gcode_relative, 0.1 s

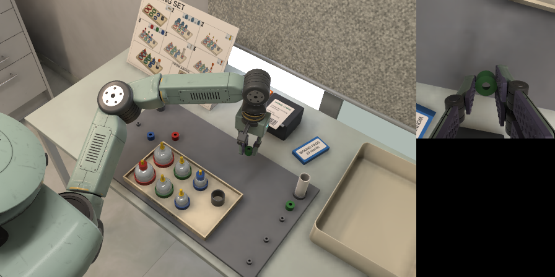R 733 -181 104, 1 0 -100, -18 98 0, 23. Base. Camera 59 -514 1044, 52 37 -77, 59 -81 0

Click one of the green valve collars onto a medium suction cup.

G91 G1 X-14.8 Y14.4 Z5.4 A0.0 B0.0 C0.0 S13.0
